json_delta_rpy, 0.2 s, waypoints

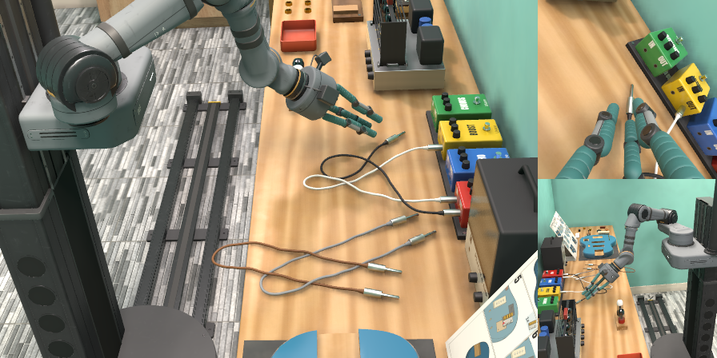R 611 155 47, 76 20 -62, 60 14 79, 24. Base. Camera 497 -1173 884, -7 80 -59, 100 4 -6

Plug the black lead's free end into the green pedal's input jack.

{"arm": {"position": {"x": 6.1, "y": -3.1, "z": -0.5}, "rotation": {"roll": 0.0, "pitch": 0.0, "yaw": 5.8}}, "base": {"forward": 0.0, "left": 0.1, "turn_left": 0.0}}
